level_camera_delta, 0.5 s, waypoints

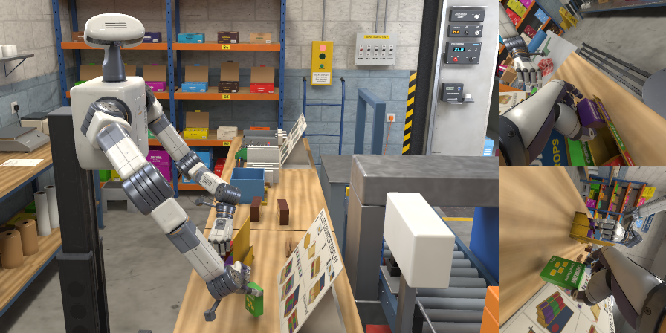R 14 782 1320, 72 53 44, -52 0 85, 34, tips 15 14 124, 15 80 125, 6 45 63, -10 42 56, -22 42 51. L -106 801 1544, 5 100 0, 26 -1 97, 49, tips 15 -3 124, 15 -90 126, 6 -44 74, -9 -41 64, -22 -40 57. Base. Camera 890, 0 29 96, 100 -1 0

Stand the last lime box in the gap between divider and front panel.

R416443566500529499485t501508499i501491499m500499500r500500501l501499500 L487458543500500500500t500500500i500499500m500500501r499500501l500500502 B500500500
